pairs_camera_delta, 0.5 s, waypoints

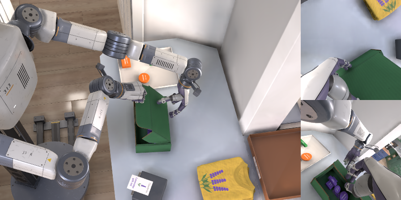R -60 -9 1535, 9 45 89, 93 -37 10, 6, tips 15 36 125, 24 58 125, 6 57 125, -10 40 66, -22 39 59. L 68 36 1654, -83 50 26, -52 -50 -70, 96, tips 15 9 124, 23 -102 125, 6 -102 125, -10 -40 66, -22 -39 60. Base. Camera 2443, 2 -49 -87

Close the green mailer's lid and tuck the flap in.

R: position x=+0 y=-1 z=+1 grip=+1 thumb thumb_x=+0 thumb_y=+0 thumb_z=+0 middle middle_x=+0 middle_y=+0 middle_z=+0 ring ring_x=+0 ring_y=+0 ring_z=+0 little little_x=+0 little_y=+0 little_z=+0 | L: position x=-2 y=+1 z=+1 rotation rx=+0.0 ry=-0.1 rz=-0.3 index index_x=+0 index_y=+1 index_z=+0 middle middle_x=+0 middle_y=+1 middle_z=+0 ring ring_x=+0 ring_y=+0 ring_z=+0 little little_x=+0 little_y=+0 little_z=+0 | base forward=+0 left=+0 turn_left=+0.0
